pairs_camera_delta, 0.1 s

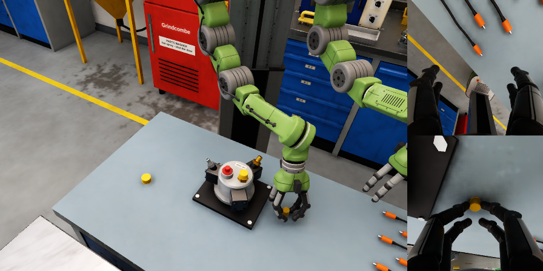R 245 226 871, 2 92 40, 100 -5 6, 17, tips 19 -16 147, 18 17 147, -18 14 146, -18 -14 146. L 544 147 864, -1 73 68, -94 22 -24, 126, tips 18 74 147, 18 -74 147, -18 -74 147, -18 74 147. Base. Camera 1684, 1 -73 -69

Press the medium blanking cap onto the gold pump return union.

R: position x=+0 y=+0 z=+0 grip=-17 thumb thumb_x=+0 thumb_y=+10 thumb_z=-5 index index_x=+0 index_y=-16 index_z=-7 middle middle_x=+0 middle_y=-12 middle_z=-6 ring ring_x=+0 ring_y=+13 ring_z=-6 | L: position x=+0 y=+0 z=+0 | base forward=+0 left=+0 turn_left=+0.0
